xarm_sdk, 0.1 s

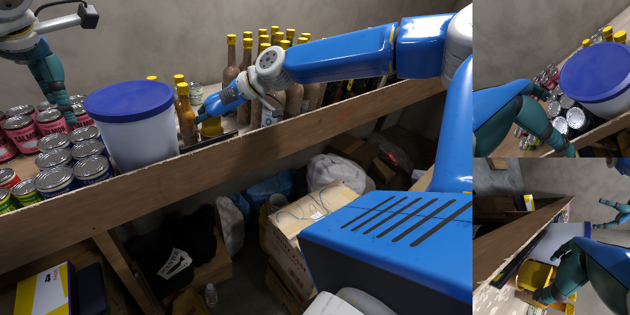R 598 -365 155, 70 -12 -71, 17 99 0, 46, tips 15 5 124, 16 89 125, 6 44 74. L 609 -62 280, 0 0 -100, -100 0 0, 96, tips 15 12 123, 21 -106 124, 4 -106 125. Base. Head -40 39. Camera 120 -57 471, 60 -50 -63, -64 -77 0
right.set_servo_cartesian([598.3, -364.9, 155.4, -179.8, 45.0, 170.6])
right.set_gripper_position(405)
right.move_thumb(15.3, 5.4, 124.3)
right.move_index(15.6, 88.6, 125.5)
right.move_middle(6.1, 43.6, 74.4)
left.set_servo_cartesian([609.3, -61.8, 280.2, 179.8, 0.1, -89.9])
left.set_gripper_position(850)
left.move_thumb(15.2, 12.0, 123.1)
left.move_index(21.2, -105.7, 124.2)
left.move_middle(4.1, -106.2, 125.3)
base.move(0.0, 0.0, 0.0)
head.move(-39.7, 38.8)

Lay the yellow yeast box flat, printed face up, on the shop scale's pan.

right.set_servo_cartesian([607.1, -368.0, 146.1, -179.8, 44.9, 170.2])
right.set_gripper_position(387)
right.move_thumb(15.3, 5.8, 124.3)
right.move_index(15.6, 88.2, 125.5)
right.move_middle(6.1, 43.6, 73.4)
left.set_servo_cartesian([608.6, -62.9, 280.6, 179.9, 0.1, -89.9])
base.move(0.1, 0.0, 0.0)
